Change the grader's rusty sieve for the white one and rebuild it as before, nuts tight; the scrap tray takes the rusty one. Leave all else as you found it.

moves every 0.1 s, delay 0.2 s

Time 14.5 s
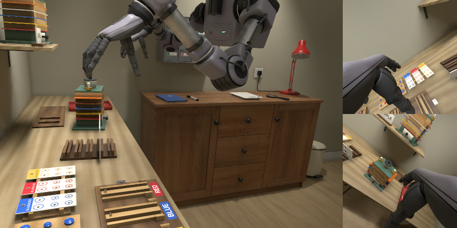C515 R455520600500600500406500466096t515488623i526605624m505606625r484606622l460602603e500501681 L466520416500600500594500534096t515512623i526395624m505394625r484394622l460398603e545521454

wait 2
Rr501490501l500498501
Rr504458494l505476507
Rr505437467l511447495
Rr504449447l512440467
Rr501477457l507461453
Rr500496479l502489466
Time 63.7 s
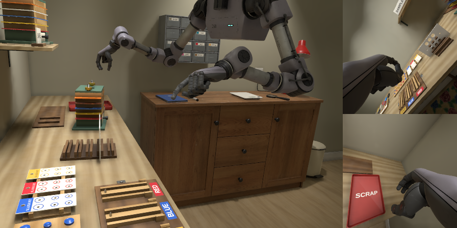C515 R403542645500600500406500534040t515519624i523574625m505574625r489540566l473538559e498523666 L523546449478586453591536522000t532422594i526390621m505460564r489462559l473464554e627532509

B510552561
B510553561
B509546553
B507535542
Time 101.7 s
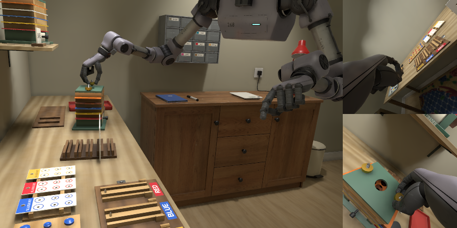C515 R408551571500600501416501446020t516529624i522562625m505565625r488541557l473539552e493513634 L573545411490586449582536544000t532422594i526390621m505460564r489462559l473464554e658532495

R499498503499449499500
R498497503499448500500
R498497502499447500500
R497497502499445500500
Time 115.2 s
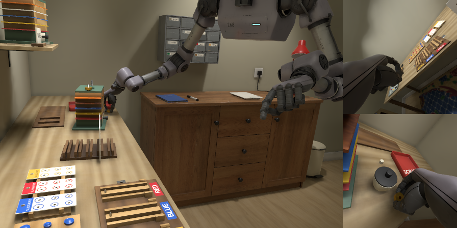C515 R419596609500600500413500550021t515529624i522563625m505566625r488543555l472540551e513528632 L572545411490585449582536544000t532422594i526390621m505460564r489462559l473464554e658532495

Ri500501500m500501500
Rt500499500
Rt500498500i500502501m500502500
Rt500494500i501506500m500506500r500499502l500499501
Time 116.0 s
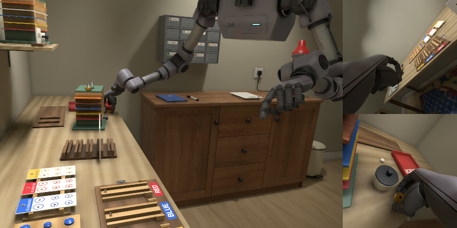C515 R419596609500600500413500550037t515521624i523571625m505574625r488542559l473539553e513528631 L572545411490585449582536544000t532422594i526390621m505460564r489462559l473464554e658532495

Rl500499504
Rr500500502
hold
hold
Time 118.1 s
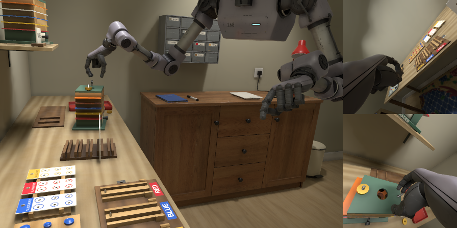C515 R414540555500600500402500518040t515519624i523574625m505575625r489540566l473538559e498529593 L572545411490585449582536544000t532422594i526390621m505460564r489462559l473464554e658532495

R498509467500494500500
R499508482
R500503494
hold
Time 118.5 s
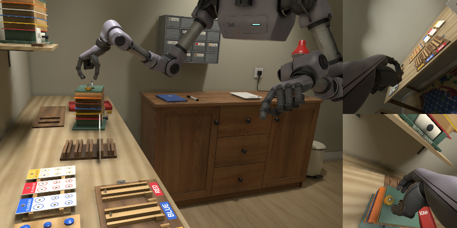C515 R413542541501600501400501509040t515519624i523574625m505575625r489540566l473538559e499528578 L572545411490585449582536544000t532422594i526390621m505460564r489462559l473464554e658532495

hold
hold
hold
hold
R499500501
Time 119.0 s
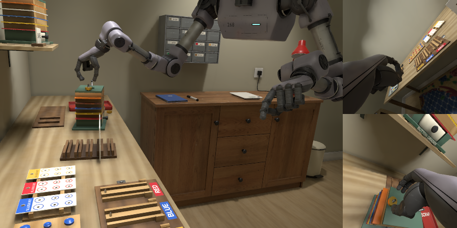C515 R413543540500600500400500509040t515519624i523574625m505575625r489540566l473538559e500528578 L572545411490585449582536544000t532422594i526390621m505460564r489462559l473464554e658532495

hold
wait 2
R500512500
R500524500
R501525500
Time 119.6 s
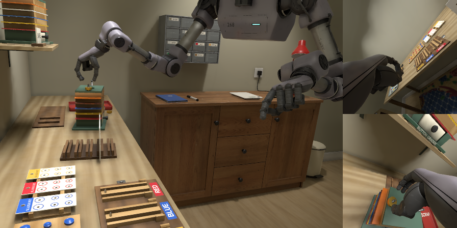C515 R412543541500600500400500509040t515519624i523574625m505575625r489540566l473538559e500528579 L572545411490585449582536544000t532422594i526390621m505460564r489462559l473464554e658532495

R501518500499500501500
R500509500
hold
hold
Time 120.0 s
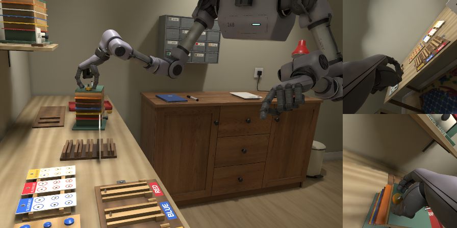C515 R413552541500600500400500509040t515519624i523574625m505575625r489540566l473538559e503530580 L572545411490585449582536544000t532422594i526390621m505460564r489462559l473464554e658532495

R500500500t500501500m500499500
Rt500505500i500496500m500495500
Rt500508500i499493500m500492500
Rt500511500i499490500m500490500
Rt500510500i499490500m500489500
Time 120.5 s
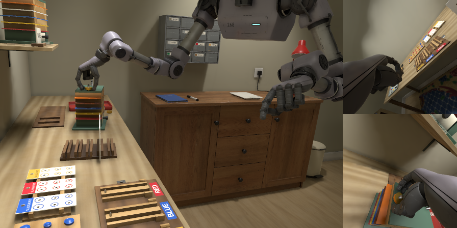C515 R413552541499600499400499509029t515525624i522569625m505569625r489540566l473538559e503530581 L572545411490585449582536544000t532422594i526390621m505460564r489462559l473464554e658532495

Rt500502500i500498500m500499500
Rt501509497i500499499m500497498r500500499l500500499
Rt502521492i500494497m500491495r500500497l500500497
Rt503529489i499489496m500487494
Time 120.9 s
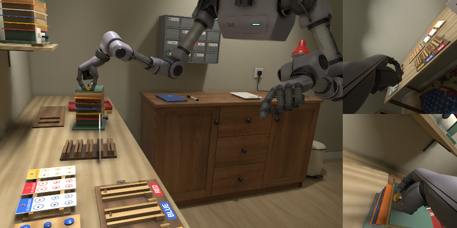C515 R413552541499600499400499509023t515527625i522564625m505566625r489540566l473538559e503530581 L572545411490585449582536544000t532422594i526390621m505460564r489462559l473464554e658532495

Rt503526490r500500497
Rt502525491i499489497m500486494r500500497l500500498
Rt503528489i499488496m500484493l500500498
Rr500500497l500500498
R499499500500496500500t502521493i499493498m500488496l500501498
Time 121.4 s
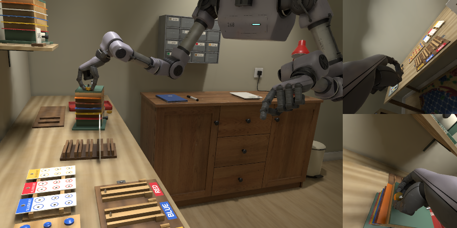C515 R413553541499600499400500509020t515530624i522563624m505566625r489540561l473538556e503530581 L573545411490585449582536544000t532422594i526390621m505460564r489462559l473464554e658532495

R499499501500480500500r500501497l500501498
R500499501500463500500l500501498
R500500501500455500500t502524491i499491497m500488495r500501498l500501498
R500500501500453500500t501526490i499490497m500487494r500501498
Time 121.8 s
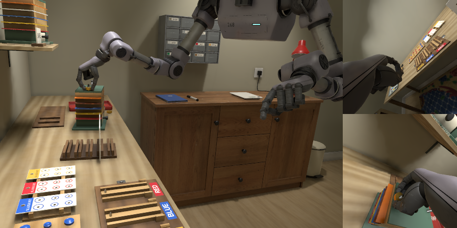C515 R413553541500600500401500489020t516529624i522563624m505565625r488541558l473539553e501531588 L573545410490585449582536544000t532422594i526390621m505460564r489462559l473464554e658532495

R500499501500453500500t501527490m500487494r500501499l500501499
R500499501499453500500t500527490r500501499
R500499501499452500500t500526490
R499499501499453500500
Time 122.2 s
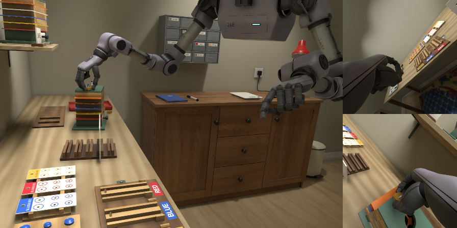C515 R413553541500600500438500422019t517529624i522562624m505564625r488542556l472540551e493525603 L573545411490585449582536544000t532422594i526390621m505460564r489462559l473464554e658532495

R499499501500453499500
R499499501500453499500t500519494i499493498m500490497
R498499501499453500500t500506498i500497499m500496499
R498499501499457500500t500499500i500501500m500500499
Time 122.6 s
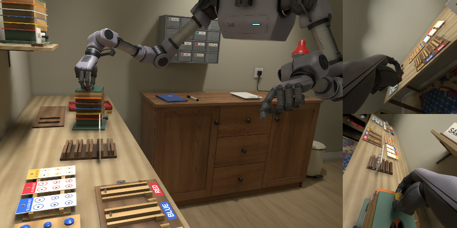C515 R414553541500600501494501400019t517530624i522563624m505565625r488543556l472540551e482515600 L573545411490585449582536544000t532422594i526390621m505460564r489462559l473464554e658532495

R499499500500472500500m500500499
R500499499500490500500t499499500m500501500
Rt499500500i500500499m500501500
Rt499498500i500502500m500503500
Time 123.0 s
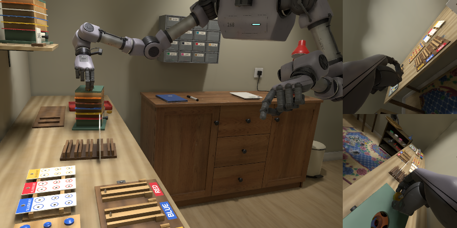C515 R413552542499600499543500410023t518527624i522565625m505566625r488543556l472540551e475507589 L572545410490585449582536544000t532422594i526390621m505460564r489462559l473464554e658532495

hold
Rt499498499
R500501500501512500500
R500501500501534500500i500499500
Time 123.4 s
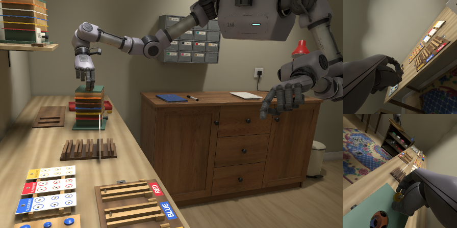C515 R413552542499600499543500410028t517525624i522567625m505569625r488543556l472540551e475507589 L572545411490585449582536544000t532422594i526390621m505460564r489462559l473464554e658532495

R501501500500549500500i500499500r500500501l500500501
R501501499499555500500t500500501i500501500r500499503l500499503
R500500498499555500500
R500500498499555500500r500499503l500499502
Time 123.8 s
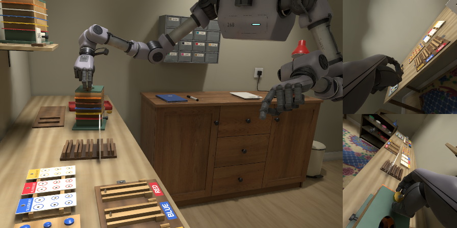C515 R413553542500600501492501400029t516524623i522567625m505569625r488543556l472540552e485518603 L573545411490586449582536544000t532422594i526390621m505460564r489462559l473464554e658532495

R500500498499555501500t499500500i500501500r500499505l500499503
R499500498500556501500t499500500r500499505l500499504
R499500499500556501500i500501500r500499505l500499504
R499500499501555501500
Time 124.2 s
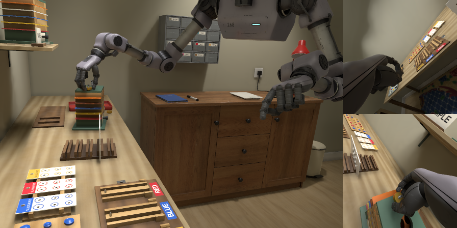C515 R413552541500600499421500439029t516524624i522568625m505569625r489541561l473538555e498529597 L572545411490585449582536544000t532422594i526390621m505460564r489462559l473464554e658532495

R499501499501554500500r500500502l500500502
R499500499501554500500l500500501
R499500500502555500500t500503500i500498500m500498500r500500501
R499500500502555499500t500504500i500497500m500496500
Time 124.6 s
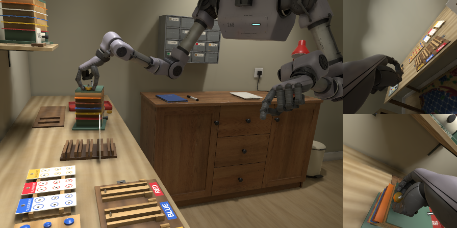C515 R412553541500600498404500527030t515524624i522569625m505569625r489540565l473538559e502529577 L572545411490585449582536544000t532422594i526390621m505460564r489462559l473464554e658532495

R500499500501543500500t500504500
R500499500501520500500t500499500i500497500m500501500
Ri500497501
R500500500501499499500t501511497i500497499m500495498r500500499l500500499
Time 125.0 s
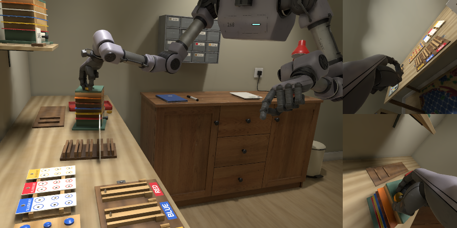C515 R412552541499600499435500576026t515526624i522566625m505568625r489540566l473538559e498521564 L572545410490585449582536544000t532422594i526390621m505460564r489462559l473464554e658532495

R500500499501487500500t502523493i499492497m500489496r500500497l500500497
R501501499500467500500t501519495i499493497m500491497
R501500500500452500500t501519495i499493498m500490497r500500497
R501500501500447500500t501520494i499493498m500488496r500500497l500500498
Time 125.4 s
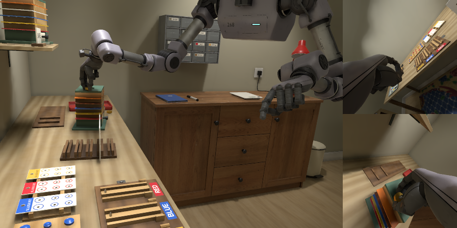C515 R412553540500600500419500559021t516530624i522563624m505567625r489540564l473538557e500525568 L572545410490585449582536544000t532422594i526390621m505460564r489462559l473464554e658532495

R501500502500445500500t501523492i499492497m500487495l500500498
R501500502500445500500t501526490i499491497m500486494r500500497l500500498
R501500502500444500500t500527489i499490497m500486494l500501498
R500500502500444500500r500501497l500501498
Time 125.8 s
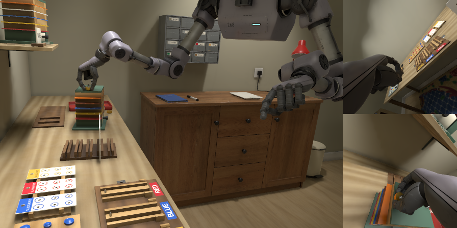C515 R413553540500600500400500492019t517530624i522562624m505566624r489540561l473538555e502531587 L573545410490586449582536544000t532422594i526390621m505460564r489462559l473464554e658532495

R499500502499445500500l500501498
R499499502499444499500
R499499502499445499500t499527489r500501498l500501498
R498499502499445500500
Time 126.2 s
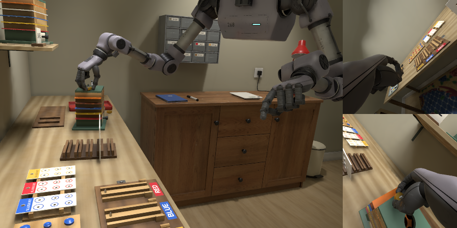C515 R414553541500600501447501415019t517530624i522562624m505565624r488541557l473539552e491524604 L573545411490586449582536544000t532422594i526390621m505460564r489462559l473464554e658532495

R498499502499444500500t499514496i500495499m500493498r500501500l500501500
R497500501500445500500t500499500i500499500m500499500r500499501l500499501
R498499500499456499500i500501500m500501500
R499499499499478499500t499499500
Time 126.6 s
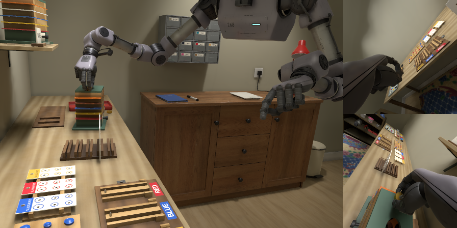C515 R414553542499600500515501401020t518530624i522563624m505566625r488542556l472540551e478512595 L573545411490585449582536544000t532422594i526390621m505460564r489462559l473464554e658532495

Rm500502500
Rt499500500i500500499
Rt499499500i500501500m500502500
Ri500502500m500501500
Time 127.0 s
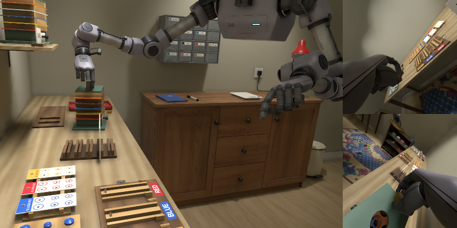C515 R413552542499600499544500410025t518527624i522565624m505567625r488541557l473539552e475507589 L572545411490585449582536544000t532422594i526390621m505460564r489462559l473464554e658532495

R500500500500504500500t499500499i500501500m500499500
R500500500501523500500t499500499m500499500
R500500500501543500500i500499500
R502501499500553500500
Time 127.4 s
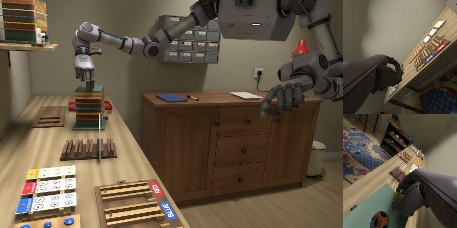C515 R413552542499600501522501402026t517526623i522566624m505567625r488541557l473539552e477510593 L572545410490585449582536544000t532422594i526390621m505460564r489462559l473464554e658532495

R501501498499556500500
R500500498499555500500
R499500498499555501500
R499500499500554501500r500500501l500500501
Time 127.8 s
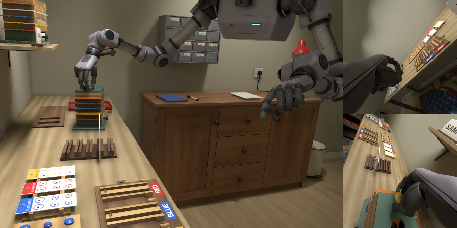C515 R413552541501600500451501413026t517526623i522565624m505567625r488541557l473539552e490523604 L572545411490586449582536544000t532422594i526390621m505460564r489462559l473464554e658532495

R499500499500555501500t500499501i500501500r500500502l500500502
R499500499501555501500
R499500499501555500500m500501500
R499500499501556500500t499500500i500502500r500499504l500499503
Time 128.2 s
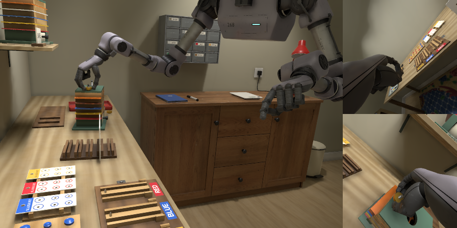C515 R413552541500600499403500476027t517525624i522566624m505567625r488541559l473539554e501530590 L572545411490585449582536544000t532422594i526390621m505460564r489462559l473464554e658532495

R499500500501555500500t498501500i500501501m500499501r500499507l500499506
R499500500502554500500t498504500i500498501m500496501
R499500500502552500500t499504500
R500499499502532500500t500504500i500496500m500496500
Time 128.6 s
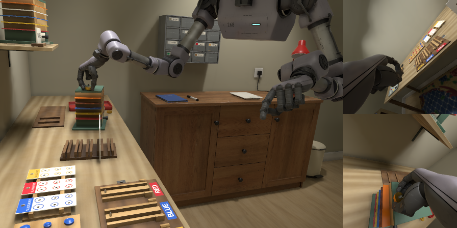C515 R412552541500600499422501563025t515526624i522566625m505567626r489540566l473538559e500526570 L572545411490585449582536544000t532422594i526390621m505460564r489462559l473464554e658532495

R501500500i500499499m500496498
Rt502511497i500496498m500492496r500500498l500500498
R501500500500496499500t502518494i499492497m500489495r500500497
R501500500500477499500t502519494m500489496l500500497
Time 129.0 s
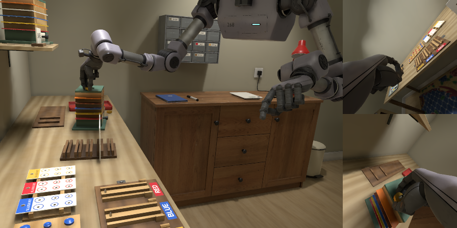C515 R412552541499600500435500576023t515527624i522564625m505567626r489540566l473538559e497521563 L572545411490585449582536544000t532422594i526390621m505460564r489462559l473464554e658532495

R501500500500458500500i499491498m500488495r500500497
R501500500500448500500t500517495r500500497l500500498
R501500500500445500500l500500498
R501500501500445500500m500489496r500500497l500500498
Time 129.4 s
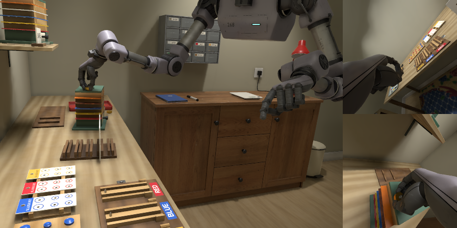C515 R412552541500600500406500533020t517529624i522563625m505565625r489540562l473538556e502528574 L573545411490586449582536544000t532422594i526390621m505460564r489462559l473464554e658532495

R501500501500444500500
R501500501499443500500i500494498r500501497l500501498
R501500502499444500500
R500500502499444500500
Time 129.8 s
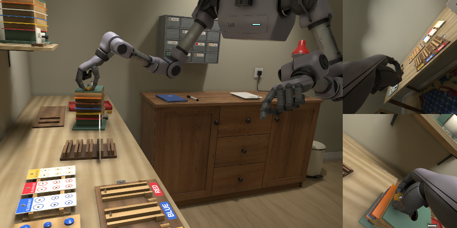C515 R413552540500600501412500453020t516529624i522562624m505565625r489540558l473538554e499529595 L573545411490586449582536544000t532422594i526390621m505460564r489462559l473464554e658532495

R500500502499445499500t498518494m500490496r500501499l500501498
R499499502499444499500
R499499502499445500500t499514496i500496499m500492497
R498500502500445500500t500505499i500499500m500497499l500500501
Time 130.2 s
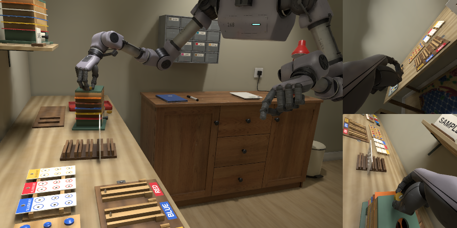C515 R414552541500600501475501403020t516529624i522562624m505565625r488542557l472539552e486519604 L572545411490585449582536544000t532422594i526390621m505460564r489462559l473464554e658532495

R498499501500447499500t500499500i500501500m500501500r500499501
R499499500499468499500l500499501
R500499500499487499500t499499500m500501500
Rt499500500i500500499m500501500
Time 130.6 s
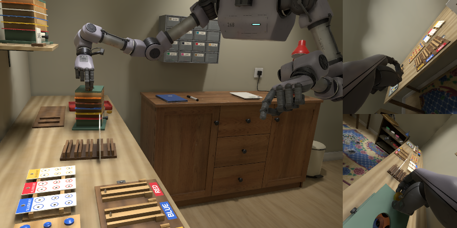C515 R413552542499600500542500409024t517526624i522564625m505566625r488541557l472539553e475508590 L572545410490585449582536544000t532422594i526390621m505460564r489462559l473464554e658532495

Rt500498500i500502500m500503500
R500500500501504500500i500502500m500502500
R500500500501523500500
R500501499500544500500m500501500l500500501
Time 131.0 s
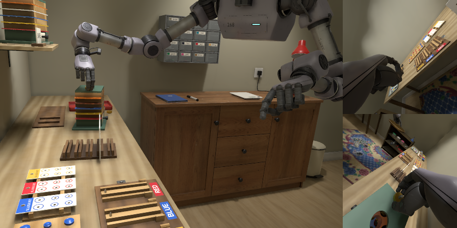C515 R413552542500600500542500409027t517525624i522566625m505568625r488541558l473539553e475508589 L572545411490585449582536544000t532422594i526390621m505460564r489462559l473464554e658532495

R501501499500554500500t499500500i500501500r500499503l500499503
R501500499499554500500
R500500498499554501500r500500503
R500500498499555501500i500501501r500500504l500500502
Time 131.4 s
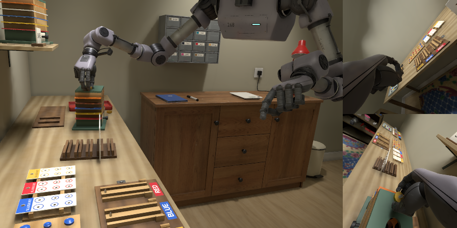C515 R413552541500600501462501408029t516525624i522567625m505569625r489540560l473538555e486520604 L572545411490585449582536544000t532422594i526390621m505460564r489462559l473464554e658532495

R500500498500556501500i500502501r500500504l500500503
R499500498500556501500r500500504l500500503
R499500499500554501500t499500500
R499500500501555500500l500500501
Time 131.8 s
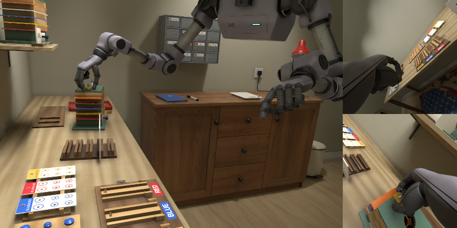C515 R413552541500600499410500457030t516525624i522569626m505569625r489540564l473538558e499530595 L572545411490585449582536544000t532422594i526390621m505460564r489462559l473464554e658532495

R499500499501556500500r500500501
R498500499501556500500t500501500i500497500m500498500
R499500500501556500500t500505500i499494500m500495500
R499499500502552500500
